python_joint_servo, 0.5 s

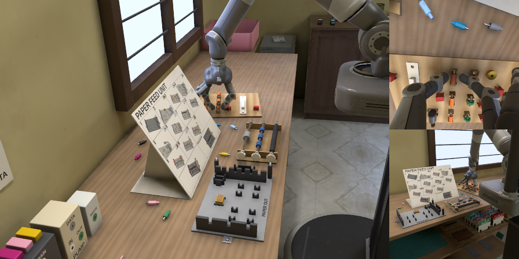R joints -2 46 -15 99 10 41 -54, 624 -90 42, 3 1 -100, 95 31 3, 23, tips 0 -25 176, 30 124 157, 0 22 178, -30 125 157. Torso joints 782. Base. Camera 146 1275 686, 35 -81 -46, -93 -37 -6
arm.servo_j([-0.040, 0.802, -0.270, 1.736, 0.178, 0.724, -0.946])
arm.gripper.move(0.023)
arm.move_thumb(0.000, -0.025, 0.176)
arm.move_index(0.030, 0.124, 0.157)
arm.move_middle(0.000, 0.022, 0.178)
arm.move_ring(-0.030, 0.125, 0.157)
torso.move(0.782)
base.move(0.000, 0.000, 0.000)

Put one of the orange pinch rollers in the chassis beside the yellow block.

arm.servo_j([-0.036, 0.807, -0.263, 1.746, 0.191, 0.693, -0.943])
arm.gripper.move(0.015)
arm.move_thumb(0.000, -0.019, 0.176)
arm.move_index(0.030, 0.124, 0.158)
arm.move_middle(0.000, 0.018, 0.178)
